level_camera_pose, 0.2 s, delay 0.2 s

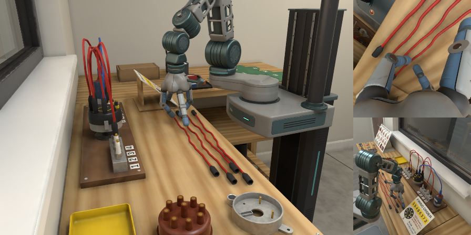R -7 388 1055, -1 100 6, -97 1 -25, 13, tips 0 -16 158, 124 0 138, 0 16 157, -124 0 138. Base. Camera 1283, -1 36 93, 100 2 0
R498597514499600506403501475013t500500500i500500500m500500500r500500500 B500500500

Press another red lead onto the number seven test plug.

R498602513499600506403500475013t500500499m500499500
